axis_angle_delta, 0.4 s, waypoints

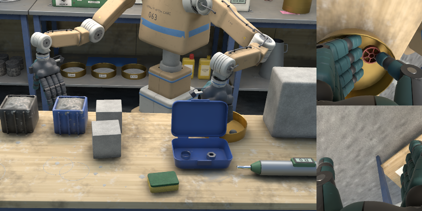R 661 -242 737, 0 0 -100, 0 100 0, 156, tips 0 -96 181, 43 93 184, 14 93 184, -14 93 184, -43 93 184. L 409 568 835, -8 -14 -99, -44 -89 16, 29, tips 0 29 180, 43 -26 183, 14 -26 183, -14 -26 183, -43 -26 183. Camera 1647 1369 1699, -66 -58 -49, -68 73 5

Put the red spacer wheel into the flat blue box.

right position: 0.0 0.0 0.0; rotation: 0.71 -0.70 0.09 0.1
left position: 0.0 -0.1 -0.2; rotation: 0.90 -0.43 0.13 0.3; gripper: 2.1; thumb: 0.0 -0.4 0.0; index: 0.0 0.4 0.0; middle: 0.0 0.4 0.0; ring: 0.0 0.4 0.0; little: 0.0 0.4 0.0
